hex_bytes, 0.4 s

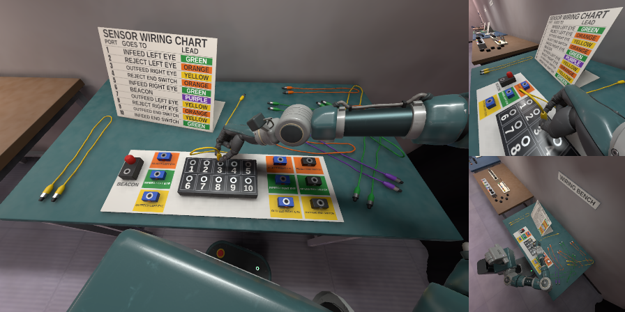R -42 386 259, -54 77 -33, -54 -1 84, 3, tips 14 34 124, 16 58 125, 6 45 62, -10 43 55, -22 42 51. Base. Head 19 56. Camera 467, 0 83 55, 100 0 0

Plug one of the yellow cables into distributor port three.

7D57FA830800800800FFF800800800800800800800800800800800800800800800800800800800800
